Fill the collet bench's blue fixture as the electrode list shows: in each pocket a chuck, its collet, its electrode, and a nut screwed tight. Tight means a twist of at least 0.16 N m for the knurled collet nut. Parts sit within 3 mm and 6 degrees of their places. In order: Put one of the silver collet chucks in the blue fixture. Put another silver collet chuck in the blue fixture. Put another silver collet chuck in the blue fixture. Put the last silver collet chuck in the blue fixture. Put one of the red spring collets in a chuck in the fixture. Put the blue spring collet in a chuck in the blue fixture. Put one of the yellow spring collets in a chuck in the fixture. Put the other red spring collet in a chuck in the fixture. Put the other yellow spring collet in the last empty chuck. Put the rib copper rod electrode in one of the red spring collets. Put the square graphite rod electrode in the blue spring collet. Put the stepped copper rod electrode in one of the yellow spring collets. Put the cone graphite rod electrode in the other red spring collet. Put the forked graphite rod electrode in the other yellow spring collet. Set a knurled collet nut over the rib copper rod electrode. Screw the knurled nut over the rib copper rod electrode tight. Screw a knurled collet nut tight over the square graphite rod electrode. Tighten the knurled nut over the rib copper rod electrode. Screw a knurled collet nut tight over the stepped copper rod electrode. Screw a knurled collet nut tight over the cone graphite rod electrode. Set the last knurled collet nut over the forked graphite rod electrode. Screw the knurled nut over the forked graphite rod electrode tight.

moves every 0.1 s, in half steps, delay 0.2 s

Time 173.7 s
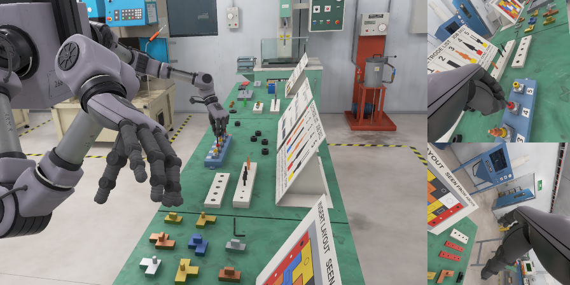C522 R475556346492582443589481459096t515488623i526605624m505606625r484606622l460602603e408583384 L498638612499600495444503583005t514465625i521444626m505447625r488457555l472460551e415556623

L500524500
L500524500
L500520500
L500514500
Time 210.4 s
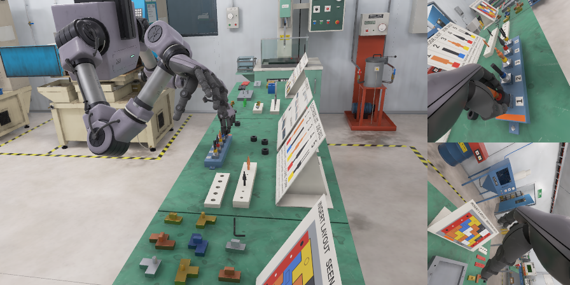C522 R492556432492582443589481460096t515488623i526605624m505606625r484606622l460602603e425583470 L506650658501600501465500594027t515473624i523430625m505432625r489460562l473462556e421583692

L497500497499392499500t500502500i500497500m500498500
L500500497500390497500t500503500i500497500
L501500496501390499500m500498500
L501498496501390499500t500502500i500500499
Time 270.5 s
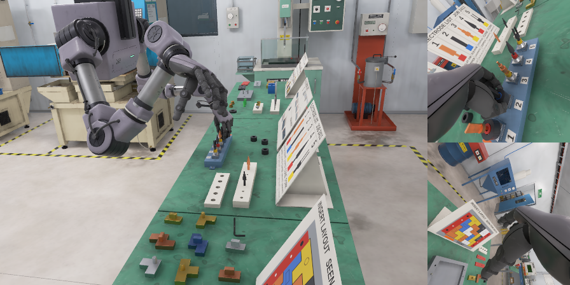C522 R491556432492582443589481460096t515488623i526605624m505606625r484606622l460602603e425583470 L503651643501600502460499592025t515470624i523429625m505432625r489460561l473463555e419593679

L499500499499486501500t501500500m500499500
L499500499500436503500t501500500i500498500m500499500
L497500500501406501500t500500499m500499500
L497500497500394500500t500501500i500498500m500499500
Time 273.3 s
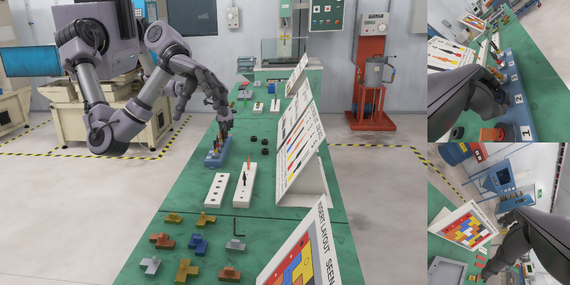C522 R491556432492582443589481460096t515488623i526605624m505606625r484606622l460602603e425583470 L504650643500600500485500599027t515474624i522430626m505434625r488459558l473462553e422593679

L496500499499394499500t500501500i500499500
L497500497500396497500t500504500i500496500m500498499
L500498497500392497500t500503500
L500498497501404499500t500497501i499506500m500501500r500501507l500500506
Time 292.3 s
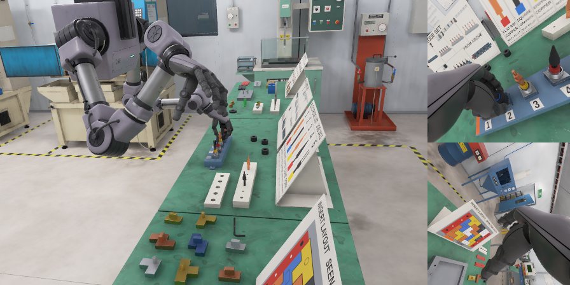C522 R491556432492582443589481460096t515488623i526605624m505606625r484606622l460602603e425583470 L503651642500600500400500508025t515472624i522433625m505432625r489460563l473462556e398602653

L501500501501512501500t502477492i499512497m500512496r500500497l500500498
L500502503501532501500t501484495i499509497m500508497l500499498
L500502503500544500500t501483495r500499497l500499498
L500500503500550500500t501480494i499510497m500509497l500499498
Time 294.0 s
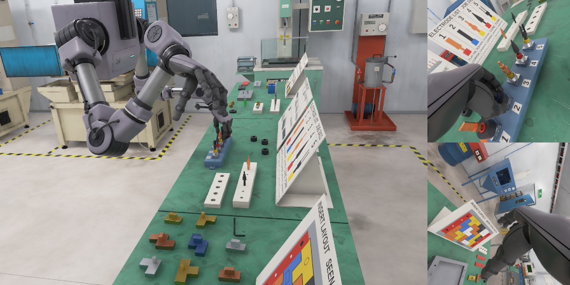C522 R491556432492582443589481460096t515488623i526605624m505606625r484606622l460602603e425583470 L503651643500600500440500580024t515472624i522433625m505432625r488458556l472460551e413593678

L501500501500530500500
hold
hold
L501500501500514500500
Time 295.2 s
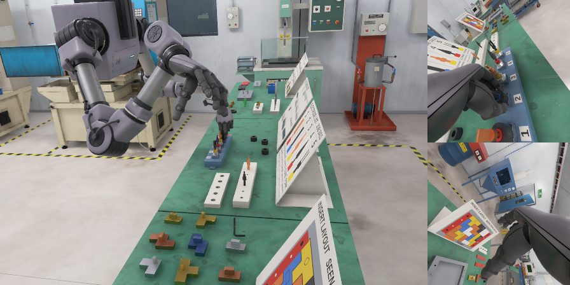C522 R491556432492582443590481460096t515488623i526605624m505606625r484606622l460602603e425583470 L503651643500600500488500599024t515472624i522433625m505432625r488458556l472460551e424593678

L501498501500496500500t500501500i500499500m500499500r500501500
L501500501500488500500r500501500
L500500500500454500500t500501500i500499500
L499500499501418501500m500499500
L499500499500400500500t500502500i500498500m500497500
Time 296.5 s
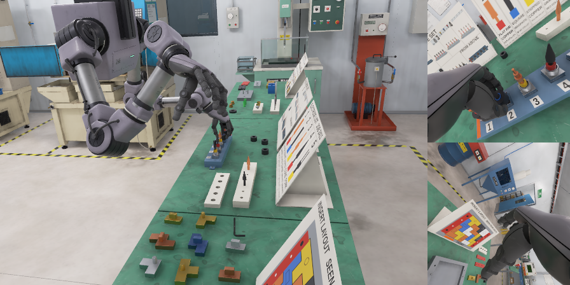C522 R491556432492582443589481460096t515488623i526605624m505606625r484606622l460602603e425583470 L503651642500600499400500508029t515474624i522431625m505430625r489460566l473462559e398602653

L499502501500504500500t501492498i500505499m500503498r500500499l500500499
Lt502482495i499510498m500507497r500500497l500500497
L500502500t502479494i499512497m500510496
Li499512497m500510497r500500497
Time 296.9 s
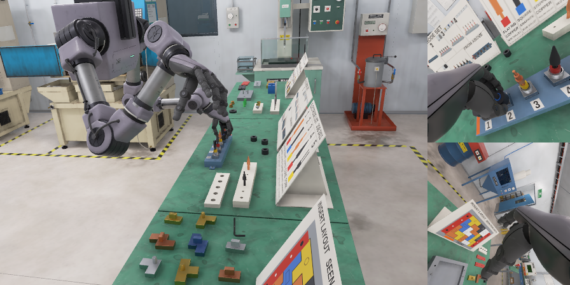C522 R491556432492582443589481460096t515488623i526605624m505606625r484606622l460602603e425583470 L503651643500600500400500508027t515473624i522431626m505431625r489460566l473462559e398602653

Lt502480494i499513497m500510497r500500497l500500498
L500500500500504500500t502479493i499513496l500500498
L500502500500520500500t502478493m500510496r500500497l500500498
L499502501500538500500r500500497l500499498
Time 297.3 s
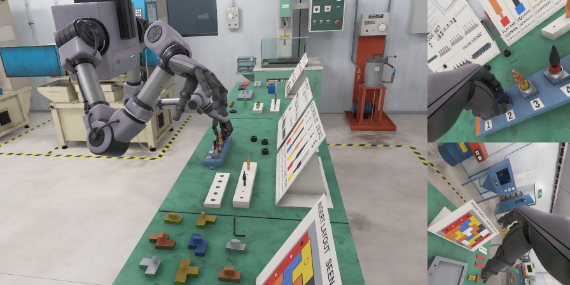C522 R491556432492582443589481460096t515488623i526605624m505606625r484606622l460602603e425583470 L503651643500600500400500508025t515472624i522433626m505432625r489460562l473462556e399602653

L499502501500548500500t502476492i499513496m500511496l500499498
L499502501500552500500r500499497l500499498
L499500501500550500500l500499498
L500500503500546500500
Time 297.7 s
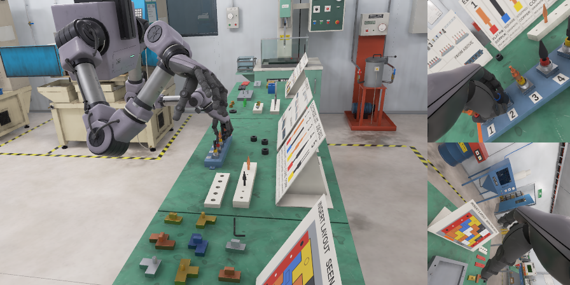C522 R491556432492582443589481460096t515488623i526605624m505606625r484606622l460602603e425583470 L503651643500600500407500536024t515472624i522433625m505433625r489460559l473461553e402599665

L501500501499530501500r500499499
hold
hold
Lr500498499l500499499
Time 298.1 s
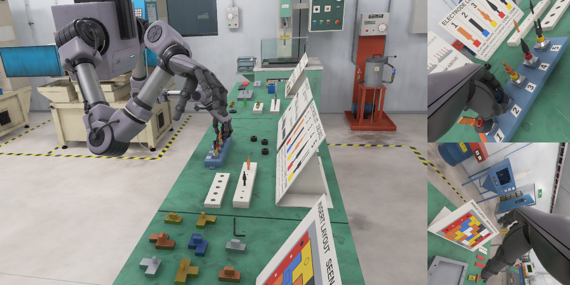C522 R491556432492582443589481460096t515488623i526605624m505606625r484606622l460602603e425583470 L503651643500600500420500560024t515472624i522433625m505433625r488459556l472461552e406596672

hold
hold
L499502501500520500500
L500502503500542500500
L500500503500550500500
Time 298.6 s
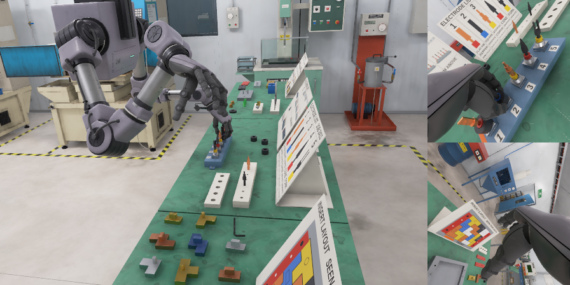C522 R491556432492582443590481460096t515488623i526605624m505606625r484606622l460602603e425583470 L503651643500600500423500564024t515472624i522433625m505433625r488457555l472460551e407595673

L501500501500550500500
L500502500500550500500
L500500500500548500500
L500500500499532501500
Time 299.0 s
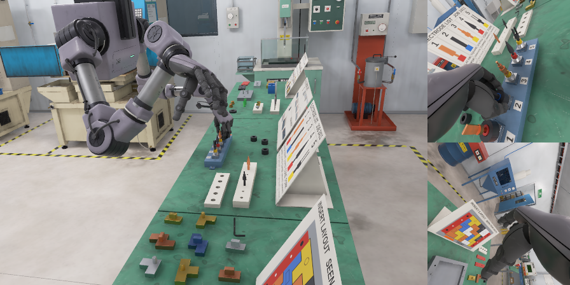C522 R491556432492582443589481460096t515488623i526605624m505606625r484606622l460602603e425583470 L503651643500600501451500587024t517472624i522432625m505433625r488457555l472460551e415593679

Lt498476491i499514496
hold
Lt497477491
hold
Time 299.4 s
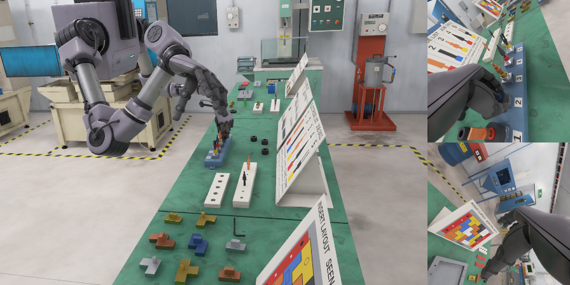C522 R491556432492582443590481460096t515488623i526605624m505606625r484606622l460602603e425583470 L503651643500600500463500593024t518471624i522433625m505433625r488457555l472460551e418593679

Lt496477492
L500502500
L501502501
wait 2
L501502501501516499500t495477492
L501502501501530499500
L501502501500534500500
L501502501500534500500
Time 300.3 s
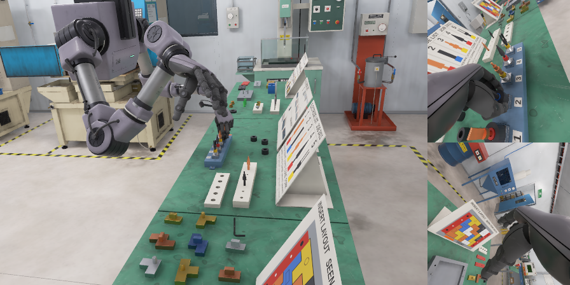C522 R491556432492582443589481460096t515488623i526605624m505606625r484606622l460602603e425583470 L503651643500600500470500595024t517472624i522433625m505433625r488457555l472460551e420593679

L503502503500522500500
hold
Lt494477492
hold
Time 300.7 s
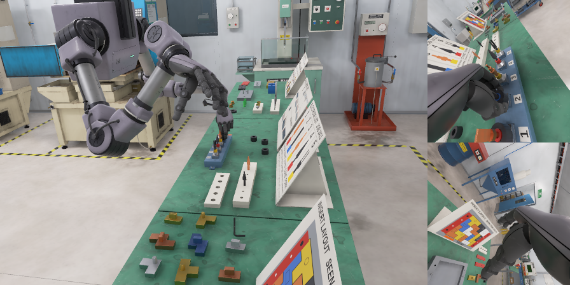C522 R491556432492582443590481460096t515488623i526605624m505606625r484606622l460602603e425583470 L503652643500600500487500599024t517471624i522433625m505433625r488457555l472460551e424593678

Lt496483495i499510498m500508498
L503500500t499494498i500504499m500503499
L503500500501500501500t501500500i500499500m500501500
L501500501501498501500t500501500m500499500
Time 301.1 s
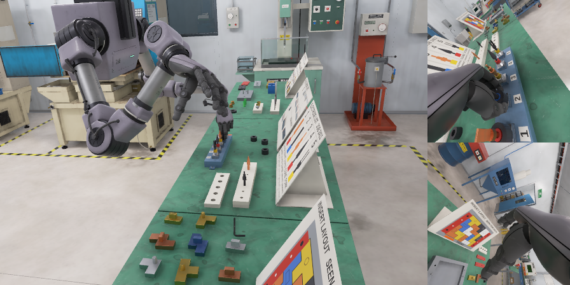C522 R491556432492582443590481460096t515488623i526605624m505606625r484606622l460602603e425583470 L503651643500600500487500599024t517472624i522432625m505432625r488457555l472460551e424593678

L501500501500490500500i500499500
L501500501501456499500t499501500i500499500m500499500
L500500500501418499500t500503500i500497500m500497500
L496500499500400500500t499506500i500496500m500495500r500501503l500501502
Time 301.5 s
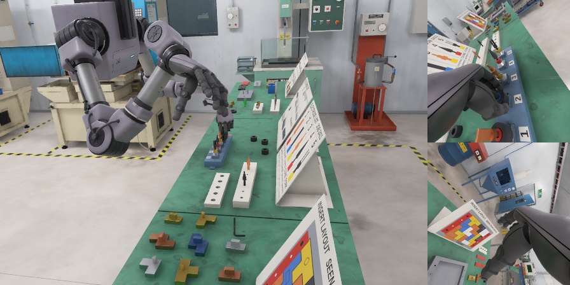C522 R491556432492582443589481460096t515488623i526605624m505606625r484606622l460602603e425583470 L504651643500600500479500598028t518474624i523430626m505431625r488457555l472460551e421593679

L497500497499398499500i500496499r500501505l501502505
L500500497500394497500t498504501i500498500m500498500r500501505l501502506
L499500496500398497500t498498500i500502500m500503500r500502508l501502507
L499500496501416499500t499495500i500504500m500505500
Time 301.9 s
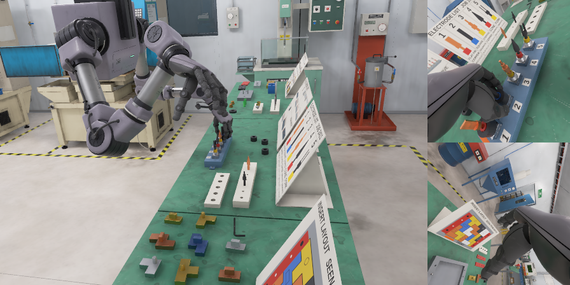C522 R491556432492582443590481460096t515488623i526605624m505606625r484606622l460602603e425583470 L503651643499600500420499560038t517479624i523426625m505426625r488458559l473461554e404597670

L501500499501436499500t499494500i500505500m500505500
L501500499501466499500i500505500m500505500
L500500500t500496500i500504500m500505500
L499500501503502500500t500496500i500505500m500501500
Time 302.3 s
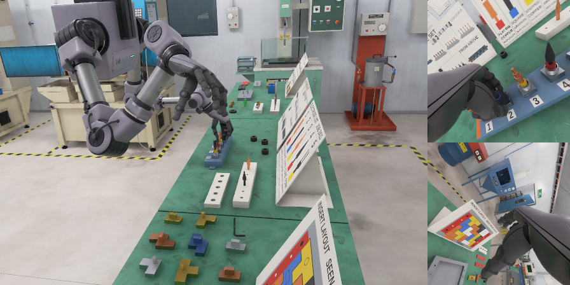C522 R491556432492582443589481460096t515488623i526605624m505606625r484606622l460602603e425583470 L503651643500600499400500508030t515475624i523430625m505431625r489460566l473463559e398602653

L499502501t501494499i500503500m500503499
L500502500500502500500t501484496i499507498m500508497r500500498l500499498
Lt502480494i499510497m500511496r500500497l500500497
Lt501481494
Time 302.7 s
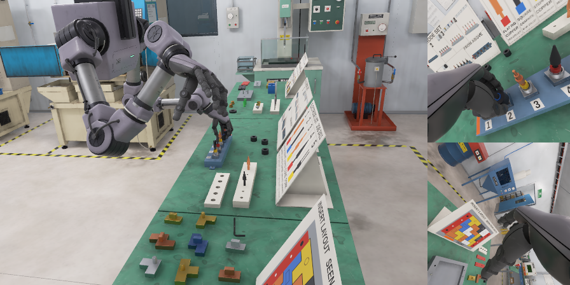C522 R491556432492582443589481460096t515488623i526605624m505606625r484606622l460602603e425583470 L503651643500600500400500508027t515474625i522432626m505432626r489460566l473463559e398602653

Lt501480494i499511497m500511496r500500497l500500498
L499500501500504500500r500500497l500500498
L499500501500522500500l500500498
L499500501500540500500r500500497l500500498
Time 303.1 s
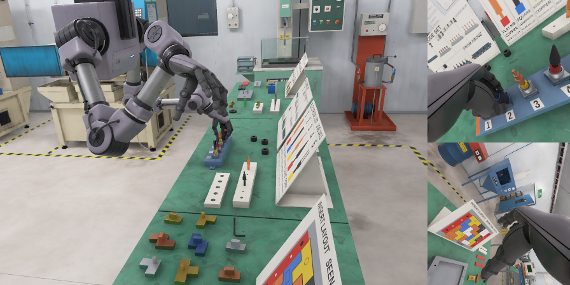C522 R491556432492582443590481460096t515488623i526605624m505606625r484606622l460602603e425583470 L503652643500600500400500508025t515472624i522433625m505433625r489460562l473462556e398602653

L500500503500550500500t501477493i499512497m500512496l500499498
L501500501500550500500t500474491i499514496m500513495r500499497l500499498
L500500500499530501500t500472489i499516495l500499498
L497500497499512501500r500499498l500499498
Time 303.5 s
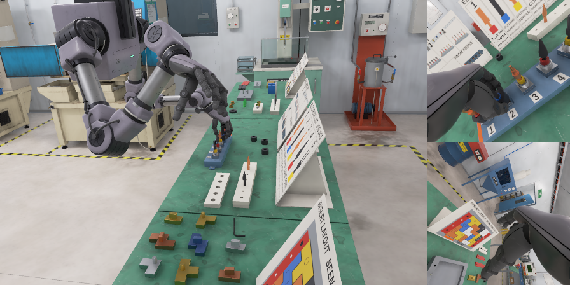C522 R492556432492582443589481460096t515488623i526605624m505606625r484606622l460602603e425583470 L503652643500600501407500536024t516472624i522432625m505435625r488459559l473462554e402599665

Lr500499499
Lt500473490r500499499l500499499
Lt499479494i499513497m500508497
L499500496500492500500t500493498i500504499m500503499
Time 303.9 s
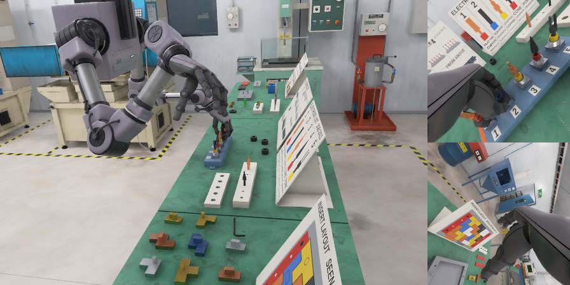C522 R492556432492582443589481460096t515488623i526605624m505606625r484606622l460602603e425583470 L503652643500600501410500545023t516471624i522431626m505435625r488458556l472461551e402598667

L499500496500482500500t500501500i500499500m500499500r500501501l500501501
L499500496499480501500
L497500497500484500500i500499500m500499500
L499500499500492500500t501500500i500499500m500499500
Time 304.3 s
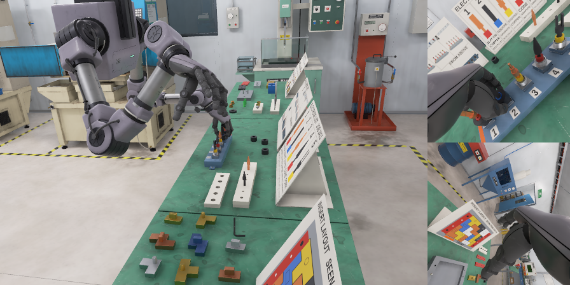C522 R491556432492582443589481460096t515488623i526605624m505606625r484606622l460602603e425583470 L503651643500600500406500535027t516474624i523430626m505434625r488458557l473461552e401599664

Lt501502500i500497500m500497500
Lt500507500i501494500m500493500r500501502l500500502
Lt499510500i501493500m500489500r500501505l500501504
Lt499507500i500496500m500493500r500501506l500501505
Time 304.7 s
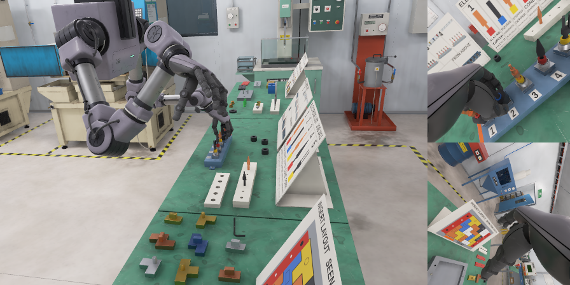C522 R491556432492582443589481460096t515488623i526605624m505606625r484606622l460602603e425583470 L503651643500600500405500532033t517476625i523427626m505430625r488459557l473461552e401600662

Lt499503500i500499500r500501506l500501505
Lr500500504
Ll500500502
L500500500500496500500t500497500i500503500m500502500r500500502l500500501
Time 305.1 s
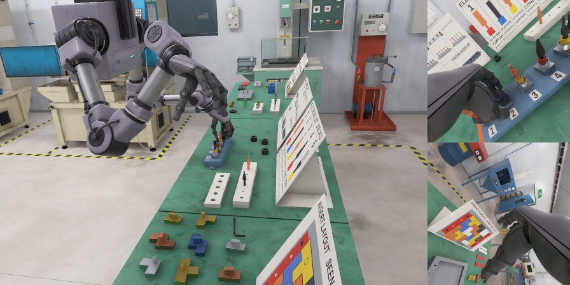C522 R491556432492582443589481460096t515488623i526605624m505606625r484606622l460602603e425583470 L503651643500600500405500532045t515483625i523423626m505423625r489460565l473463558e401600662

L500500500500484500500i500502500m500501500r500500501
L500500500500472500500t500490499i500505499m500504499r500500499l500500499
L499500499500466500500t500498500i500503500m500503500r500499500l500500501
L501500499500466500500t500496500i499506500m500505500r500500501
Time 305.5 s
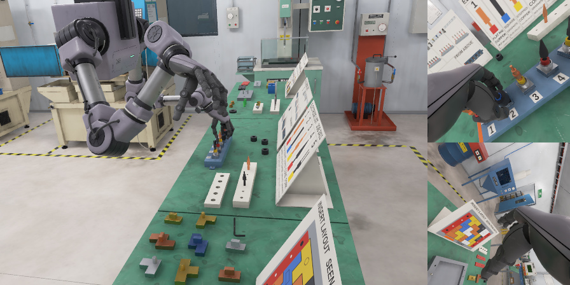C522 R491556432492582443589481460096t515488623i526605624m505606625r484606622l460602603e425583470 L503651643500600500402500522039t515479624i523426626m505425625r489460566l473463559e399601659

L501500499500480500500t500497500m500504500r500500501l500500501
Li499506500m500505500
L500500503501502499500t500496500i499506500m500505500
L500502500501504499500t500501500i500501500m500505500
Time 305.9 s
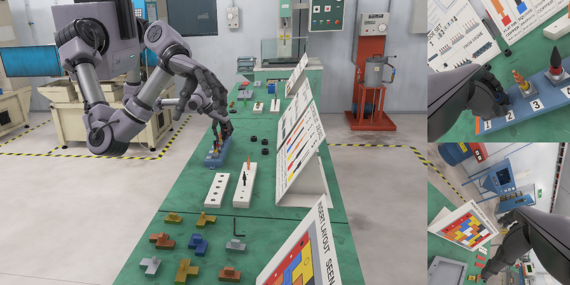C522 R491556432492582443590481460096t515488623i526605624m505606625r484606622l460602603e425583470 L503651643500600500400500506029t515475624i522431626m505430625r489460566l473463560e398602653

L500502500501506501500m500505500
Lt500491498i499507498m500503499r500500499l500500499
L499500501500502500500t501478494i499513497m500508497r500500497l500500497
Lt502474492i499514496m500509496
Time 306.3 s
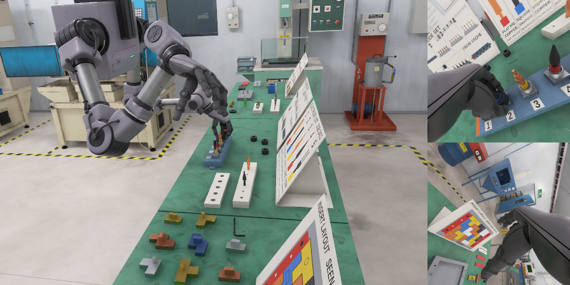C522 R492556432492582443589481460096t515488623i526605624m505606625r484606622l460602603e425583470 L503652643500600500400499509028t516476624i522433626m505434626r489460566l473463560e399602653

Li499514496m500510496r500500497
Li499515496m500511496r500500497l500500498
Lt502476492l500500498
Lt502475492i499515495m500511495r500500497l500500498
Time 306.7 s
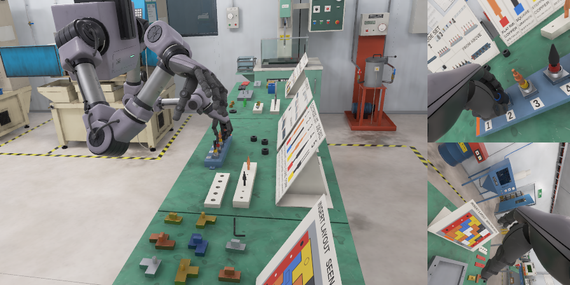C522 R491556432492582443589481460096t515488623i526605624m505606625r484606622l460602603e425583470 L503652643500600500400500509025t516473624i522434626m505434625r489460562l473463557e399602653

L500500500500512500500t502474491i499516495m500512495r500500497l500500498
L499500501500532500500l500499498
L499500501500546500500t502470489i499517494m500513494r500499497l500499498
L499500501500552500500t502467487i498519493m500515493l500499498
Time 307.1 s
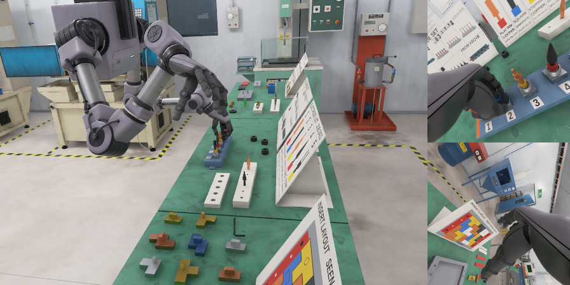C522 R491556432492582443589481460096t515488623i526605624m505606625r484606622l460602603e425583470 L503652643500600500402500520024t516473624i522434626m505434625r489460559l473462554e399601657

L499500499499540501500i498521493m500514494l500499498
L499500499499520501500m500512495r500499499
Lt501469487l500499499
hold
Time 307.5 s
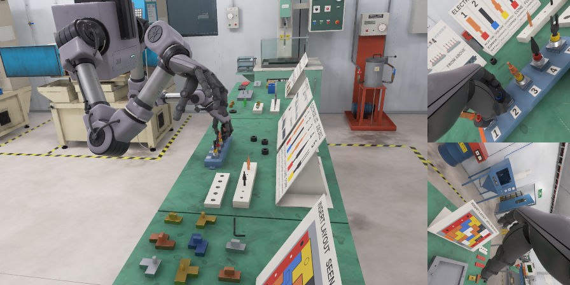C522 R492556432492582443589481460096t515488623i526605624m505606625r484606622l460602603e425583470 L504652643500600501411500545023t517472624i522432626m505437624r488459557l473461552e403598667

hold
L496502496500520500500
L496502496500538500500
L496500496499544501500
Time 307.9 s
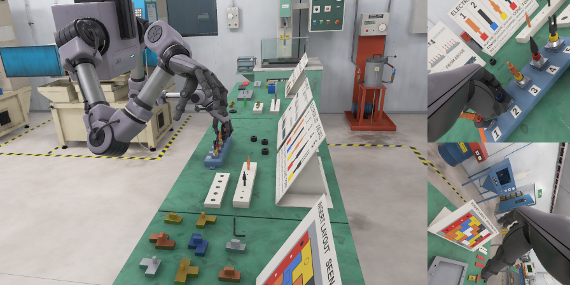C522 R492556432492582443589481460096t515488623i526605624m505606625r484606622l460602603e425583470 L504652643500600501413500550023t518472624i522432626m505437624r488458556l472460551e403597669

L496500496499540501500t498470488i498524492r500499499l500499499
L494500494499526501500
Lt494469488i498525491m500509496
Lt500471488i498525491m500506497
